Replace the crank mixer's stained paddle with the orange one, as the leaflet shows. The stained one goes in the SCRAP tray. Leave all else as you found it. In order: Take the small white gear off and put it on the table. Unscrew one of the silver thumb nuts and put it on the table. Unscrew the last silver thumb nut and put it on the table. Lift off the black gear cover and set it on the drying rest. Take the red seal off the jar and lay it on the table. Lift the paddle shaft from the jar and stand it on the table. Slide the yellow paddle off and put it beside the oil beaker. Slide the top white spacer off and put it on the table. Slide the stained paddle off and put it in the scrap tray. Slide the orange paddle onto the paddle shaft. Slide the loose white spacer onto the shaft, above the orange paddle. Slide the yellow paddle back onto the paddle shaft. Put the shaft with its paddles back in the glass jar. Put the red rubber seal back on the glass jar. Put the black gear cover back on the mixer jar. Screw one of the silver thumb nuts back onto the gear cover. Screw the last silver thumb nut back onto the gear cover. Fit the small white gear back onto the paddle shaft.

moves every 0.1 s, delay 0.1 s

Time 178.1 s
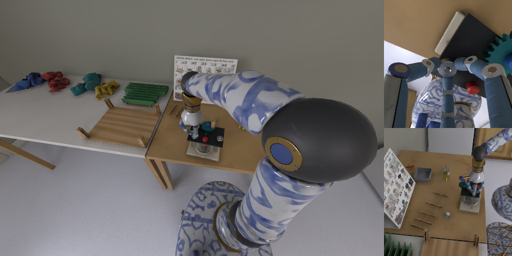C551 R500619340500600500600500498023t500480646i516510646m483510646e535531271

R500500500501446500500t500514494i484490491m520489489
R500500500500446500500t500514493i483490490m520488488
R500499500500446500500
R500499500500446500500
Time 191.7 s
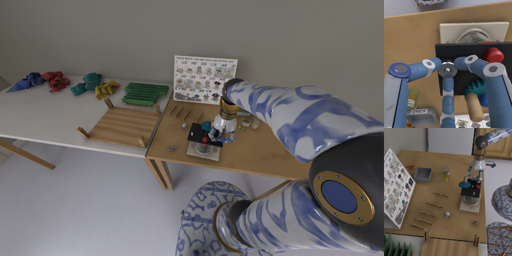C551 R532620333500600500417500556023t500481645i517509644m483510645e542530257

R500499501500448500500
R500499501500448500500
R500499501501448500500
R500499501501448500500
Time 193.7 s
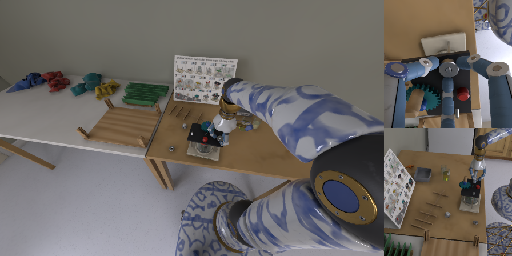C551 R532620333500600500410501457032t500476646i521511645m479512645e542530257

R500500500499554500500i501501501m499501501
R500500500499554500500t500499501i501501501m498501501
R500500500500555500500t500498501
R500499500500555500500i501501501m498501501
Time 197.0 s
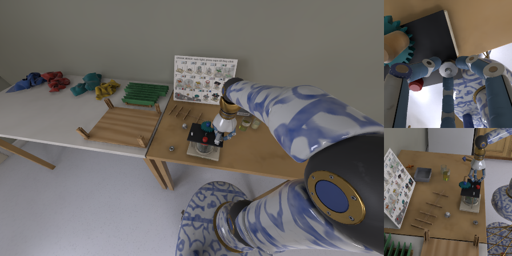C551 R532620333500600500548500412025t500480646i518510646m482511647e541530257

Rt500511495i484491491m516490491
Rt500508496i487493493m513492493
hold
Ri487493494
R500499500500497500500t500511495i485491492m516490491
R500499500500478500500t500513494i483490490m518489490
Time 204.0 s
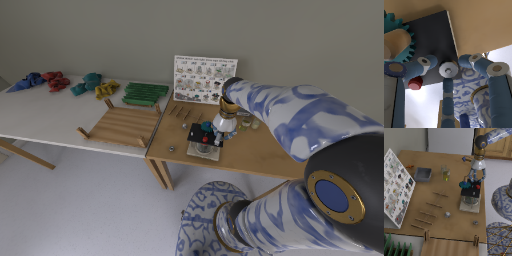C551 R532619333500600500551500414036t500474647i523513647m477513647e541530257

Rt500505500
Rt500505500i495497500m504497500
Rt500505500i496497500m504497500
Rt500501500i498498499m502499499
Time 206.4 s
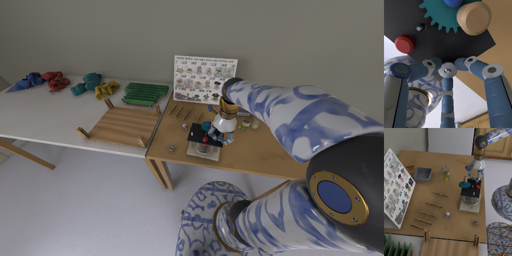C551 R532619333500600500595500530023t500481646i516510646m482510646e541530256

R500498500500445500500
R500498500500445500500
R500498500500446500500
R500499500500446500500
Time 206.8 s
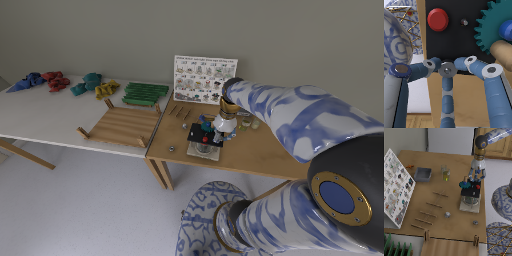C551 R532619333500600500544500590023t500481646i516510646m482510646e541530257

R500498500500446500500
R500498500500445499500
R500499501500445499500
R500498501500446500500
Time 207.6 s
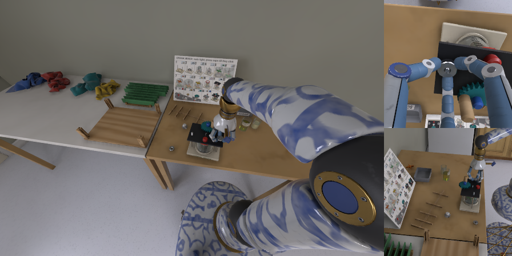C551 R532619333500600500408500540023t500480646i517509646m483509646e542530257

R500498501500446499500
R500499501500445499500
R500498501500445500500
R500498501500446500500t500515493i483488489m516489490
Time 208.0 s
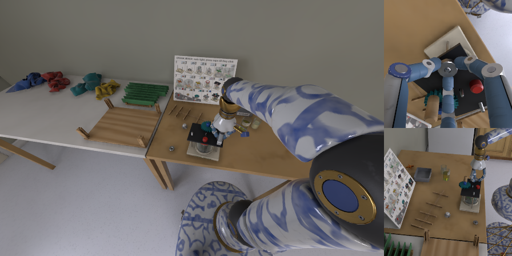C551 R532619333500600499408500461023t500480646i517509646m483510646e542530257

R500499501501446500500
R500499501501446500500
R500498501501445500500
R500498501500449500500t500511495i486490492m512491493
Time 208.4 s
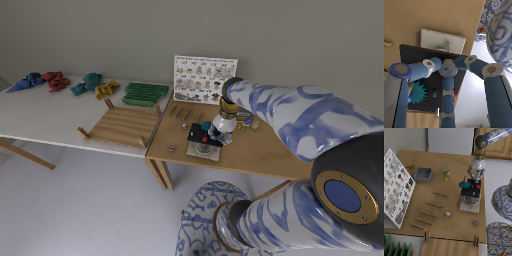C551 R532619333500600500465500406023t500481646i517509646m483510646e543530257

R500499501500469500500t500504499i495496498m504497498
Rt500499500i501500500m500501500
Rt500498500i501500500m499500500
R499499500500505500500t500498500i502500500m499500500
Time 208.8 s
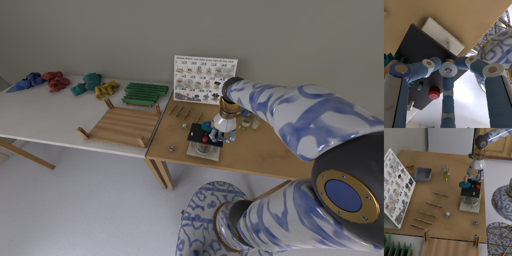C551 R532619333500600500491500400027t500479646i519511647m482511646e543530257

R500499500500523500500t500497500m499500500
R500500500500542500500t500497500i503501499m497501499
R500500500500551500500
R500500500500553500500m498501500
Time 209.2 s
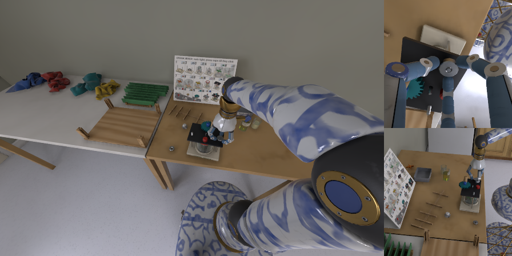C551 R532619333500600500443500418032t500476646i521511646m479512645e543530257

R500500500500553500500t500498500i502501500
R500500500500553500500i501501501m498501501
R500500500500553501500t500498501
R500500500500553501500
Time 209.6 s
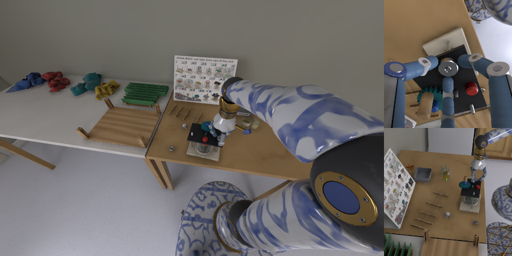C551 R532619333500600500402500482036t500474646i523513647m478513646e542530257

R500500500499553500500
R500500500499553500500
R500499500500553500500
R501499500500553500500
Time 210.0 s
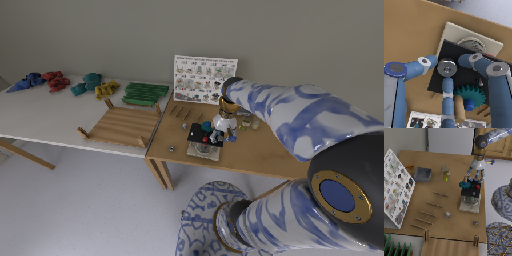C551 R532619333500600500418500558037t500474647i523513647m477513646e542530257

R501500500500553501500
R500500500500553501500
R500500500500553500500
R500500500500553500500
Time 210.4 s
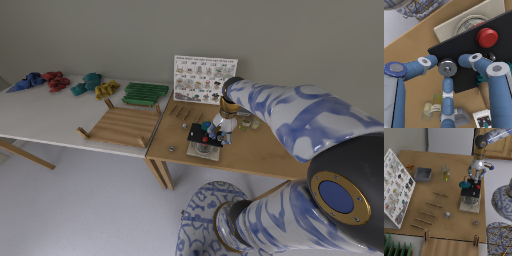C551 R532619333500600500483500599037t500474647i523513647m477513646e541530257

R500500500500553500500e503500500
R500499499500553500500
R500500500500553500500
R500500500500553501500
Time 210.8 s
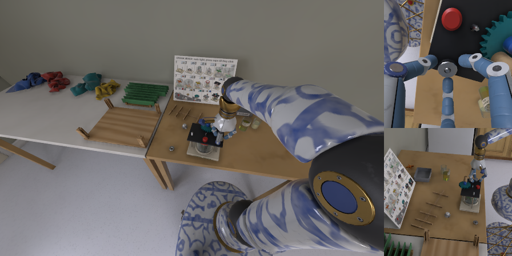C551 R532619333501600500558500581037t500474647i523513647m477513646e542530257

R500500500500553501500
R500499500500553500500
R500500500500553500500
R500500500500553500500
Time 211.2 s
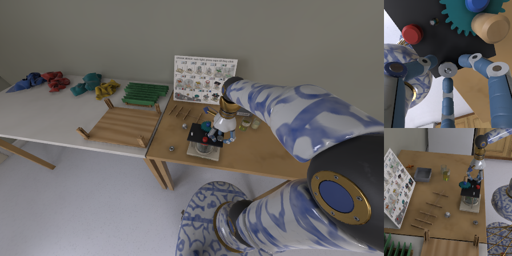C551 R532619333500600500599500516037t500474647i523513647m477513646e541530257

R500500500500553500500
R500500500500553500500
R500500500500553500500
R500499500500549500500
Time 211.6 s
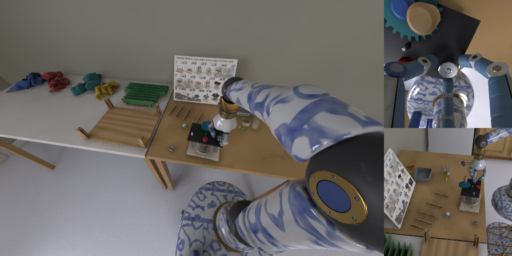C551 R532619333500600500581500441037t500474647i523513647m477513646e541530257

R500499500500531500500
hold
hold
R500500500500500500500t500503500i497498500m502499501
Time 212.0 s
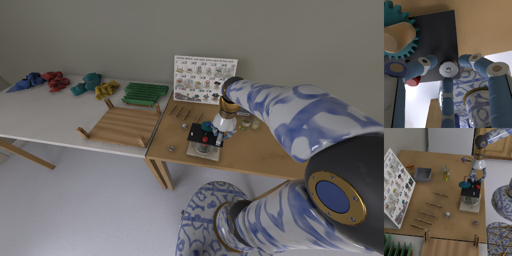C551 R532619333500600500562500421037t500474647i523513647m477513646e541530257

Rt500506500i495497500m504498501
Ri495497500m504498500
Rt500506500i494497500m506497500
Rt500502499i496498498m504498498
Rt500506497i490495495m510495495
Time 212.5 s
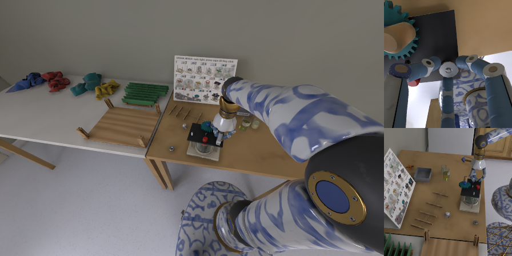C551 R532619333500600500562500421026t500480647i519510648m481511647e541530257

Rt500511494i484491491m516491491
Rt500512494i482490490m517490490
Rt500509496i486492493m514492493
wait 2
R500499500500478500500
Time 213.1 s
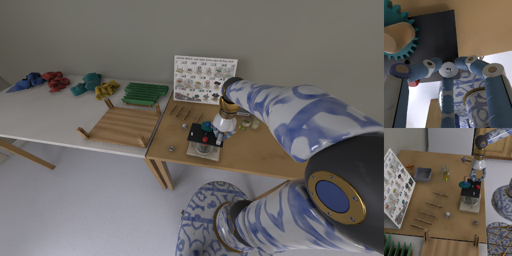C551 R532619333500600500562500421024t500482646i518510646m482510646e541530257

R500499500500456500500
R500499500500447500500t500509496i486491493
R500499500500447500500t500511495i484489491m517491491
R500499500500447500500t500513494i483488490m519490490
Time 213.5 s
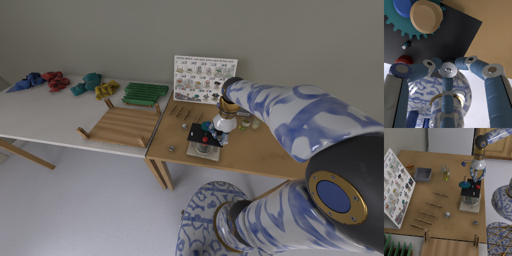C551 R532619333500600500598500480023t500481646i517510646m482510646e541530257

R500499500500447500500i482488489m520490489
R500499500500446500500
R500499500500446500500
R500499500500447500500
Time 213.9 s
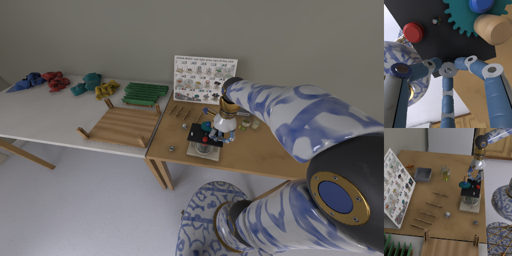C551 R532619333500600500583500556023t500481646i517510646m482510646e541530257

R500499501500447500500
R500499501500447500500
R500499501500447500500
R500499501500447500500t500514493i484488490
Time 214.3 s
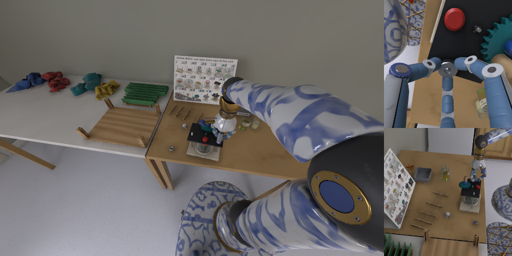C551 R532619333500600500519500598023t500481646i517510646m482510646e542530257

R500499501500446500500
R500499500501446500500
R500499500501447500500
R500499500500447500500
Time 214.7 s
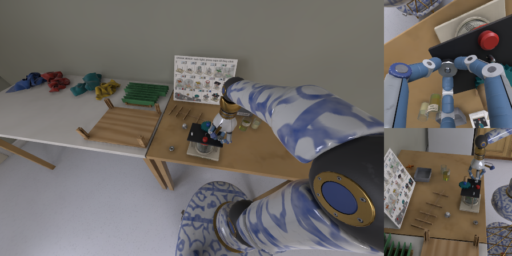C551 R532619333500600500443500582023t500481646i517509646m483510646e542530256

R500499501500447499500
R500499501500447499500
R500499500500447500500m517490490
R500499500500446500500
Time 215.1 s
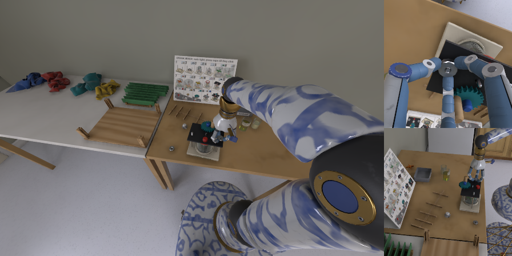C551 R532619333500600500402500517023t500481646i518509646m483510646e542530257

R500499500501446500500
R500499501500447500500
R500499501500447500500
R500499501500447500500
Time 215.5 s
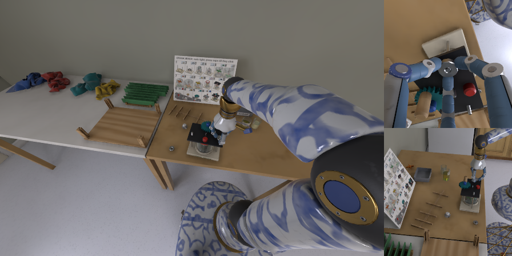C551 R532619333500600500419500442023t500481646i518509646m483510646e542530257

R500499500501447500500
R500499500501447500500
R500499500500450500500t500511495i486491493m513491493
R500499501500469500500t500504499i495497498m505497498
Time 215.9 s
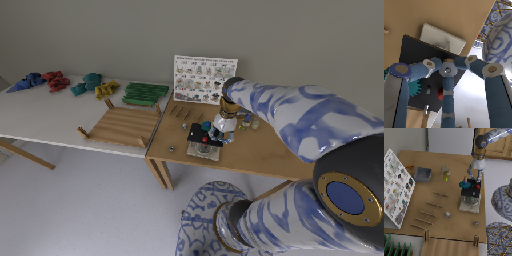C551 R532619333500600500482500402023t500481646i518509646m483510646e543530257

Rt500499500i501500500m500501500
Ri501500500m499501500
R500499500500505500500t500498500i502500500
R500499500500524500500t500497499i502500499m499501499
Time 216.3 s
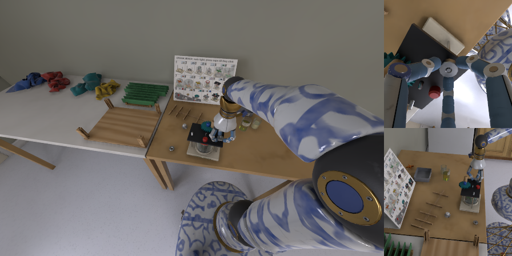C551 R532619333500600500489500401028t500479646i520511647m481512647e543530257

R500500500500543500500t500496499i503501499m497501499
R500500500500553500500t500497500
R500500500500555500500t500497501
R500500500500555500500i501502501m498501501
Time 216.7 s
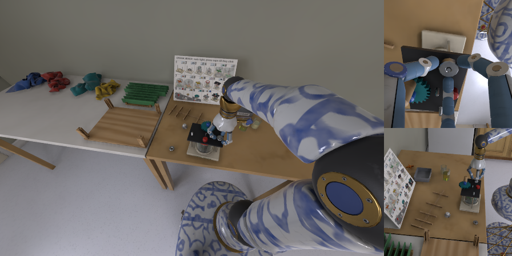C551 R532618333500600500426500432034t500475646i522512646m479513646e543530256

R500500500499555500500t500498501
R500500500499555501500
R500500500500555501500
R500500500500555500500
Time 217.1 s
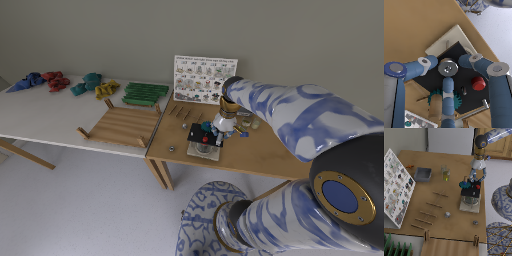C551 R532619333500600500400500507037t500474647i523513647m477513646e542530257

R500500500500555500500
R500500500500555500500
R500499500500555500500
R500500500500555501500
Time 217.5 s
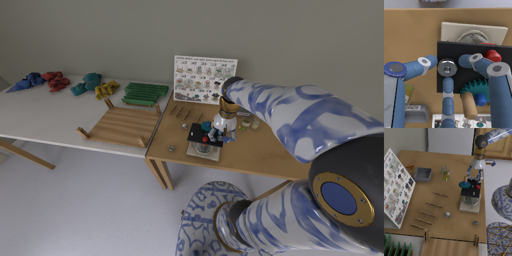C551 R532619333501600500437500578037t500474647i523513647m477513646e542530257

R500500500500555501500
R501500500500555500500e503500501
R500500500500554500500
R500500500500554501500
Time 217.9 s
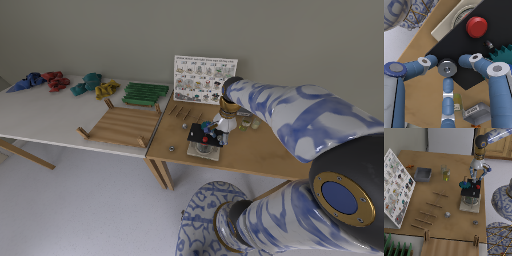C551 R532619333501600500513500599037t500474647i523513647m477513646e542530257

R500499500500555501500
R500499500500555500500
R500500500500555500500
R500500500500555501500
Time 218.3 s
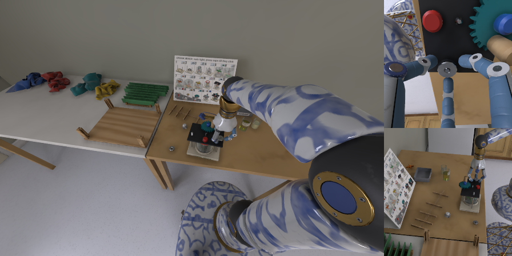C551 R532619333500600500582500558037t500474647i523513647m477513646e542530257

R500500500500555501500
R500500500500555500500
R500500499500555500500
R500500499500555500500
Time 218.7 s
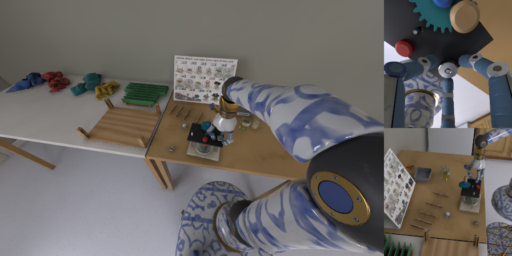C551 R532619333500600500598500480037t500474647i523513647m477513646e541530256

R500499500500551500500
R500500500500532500500
R500500500500512500500
hold
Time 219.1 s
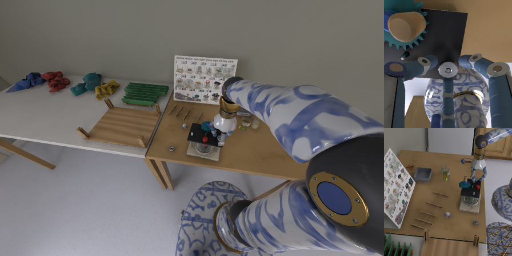C551 R532619333500600500577500436037t500474647i523513647m477513646e541530256

Rt500503500i497498500m502499500
Rt500505500i495497500m504497500
Rt500505500
Rt500505500i495497500m504497500
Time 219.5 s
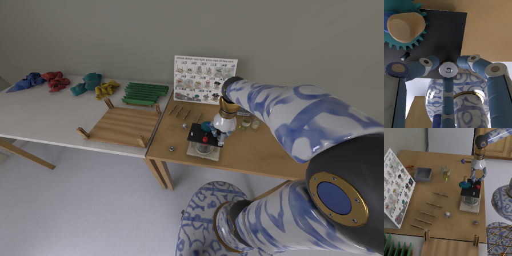C551 R532619333500600500577500436029t500478647i520511647m480511647e541530256

Rt500504500i499499500m504498500
Rt500502499i496497498m503498499
Rt500506497i490494495m509495496
Rt500510495i484491492m514492493
Rm514492492
hold
R500499500i486493493
Rm513493493
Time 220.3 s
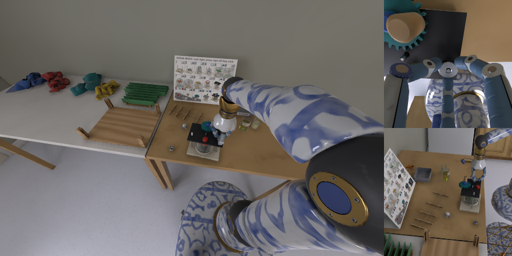C551 R532619333500600500577500436023t500481646i518509646m482510646e541530256

hold
R500499500500497500500
R500499500500478500500
R500499500500458500500
R500499500500449500500i485492492m514493492
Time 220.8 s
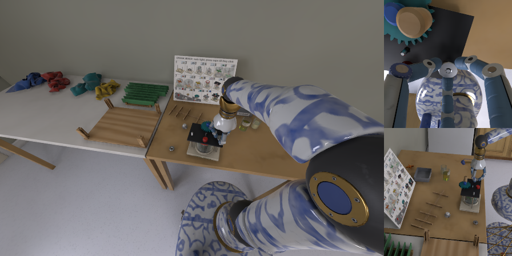C551 R532619333500600500593500463023t500481646i517510646m482509646e541530256

R500499500500448500500t500511495i483491491m517492491
R500499500500447500500t500513494i482490490m519491490
R500499500500447500500t500514493i482490489m520491489
R500499500500447500500
